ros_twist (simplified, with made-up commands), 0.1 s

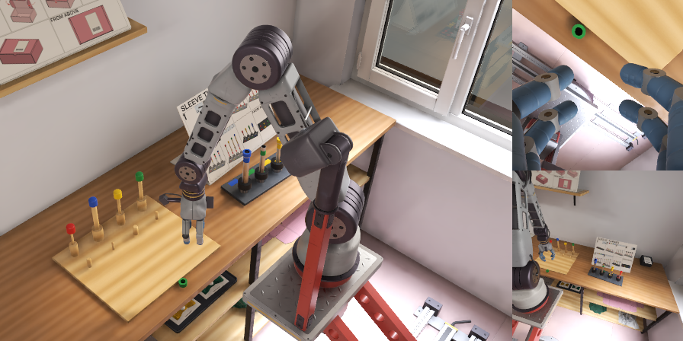R 593 135 190, 0 -1 -100, 65 -76 1, 39, tips 18 -28 147, 18 27 147, -18 28 147, -18 -28 147. Base. Camera -217 962 1425, 45 -61 -65, -77 -64 6

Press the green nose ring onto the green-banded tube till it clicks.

twist: {linear: {x: -0.032, y: 0.095, z: -0.191}, angular: {x: 0.02, y: 0.02, z: -1.00}}
gripper: {position: 0.040}
thumb: {thumb_x: 0.000, thumb_y: 0.000, thumb_z: 0.000}
index: {index_x: 0.000, index_y: 0.000, index_z: 0.000}
middle: {middle_x: 0.000, middle_y: 0.000, middle_z: 0.000}
ring: {ring_x: 0.000, ring_y: 0.000, ring_z: 0.000}
cmd_vel: {linear: {x: 0.000, y: 0.000}, angular: {z: 0.00}}
